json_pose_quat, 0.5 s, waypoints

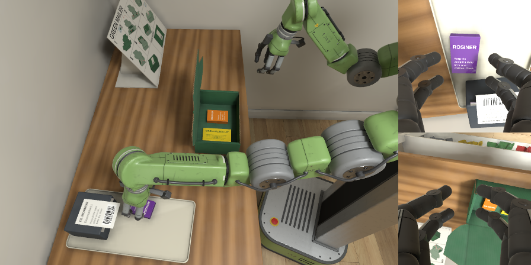R 440 -144 203, 26 0 -96, -48 87 -13, 32, tips 19 -24 146, 18 24 147, -18 24 146, -18 -24 146. L 632 451 86, 13 2 -99, -14 99 1, 63, tips 18 39 147, 18 -40 146, -18 -39 146, -18 40 146. Base. Camera 362 624 867, 22 -51 -83, -92 -40 0
{"right": {"position": [0.440, -0.144, 0.203], "rotation": [0.129, -0.256, 0.957, -0.033], "gripper": 0.032, "thumb": [0.019, -0.024, 0.146], "index": [0.018, 0.024, 0.147], "middle": [-0.018, 0.024, 0.146], "ring": [-0.018, -0.024, 0.146]}, "left": {"position": [0.632, 0.451, 0.086], "rotation": [0.066, -0.072, 0.995, 0.008], "gripper": 0.063, "thumb": [0.018, 0.039, 0.147], "index": [0.018, -0.040, 0.146], "middle": [-0.018, -0.039, 0.146], "ring": [-0.018, 0.040, 0.146]}, "base": [0.000, 0.000, 0.000]}

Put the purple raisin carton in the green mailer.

{"right": {"ring": [-0.018, -0.024, 0.147]}, "left": {"position": [0.635, 0.456, 0.028], "rotation": [0.069, -0.060, 0.996, 0.005]}}
